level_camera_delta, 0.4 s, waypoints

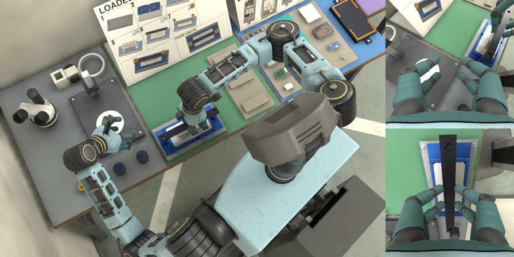R 10 1273 477, 0 100 1, 47 1 -88, 17, tips 18 -17 130, 19 16 130, -19 16 130, -19 -17 130. L -200 1237 440, 37 71 60, 85 -1 -52, 34, tips 19 25 131, 19 -25 131, -19 -25 131, -19 25 131. Base. Camera 2151, 1 94 34, 100 -1 0

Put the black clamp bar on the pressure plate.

R500511500500500499486t500508497i500486494m500488495r500512496 L500500500500500500499t500500500i500500500m500500500r500500500 B500500500
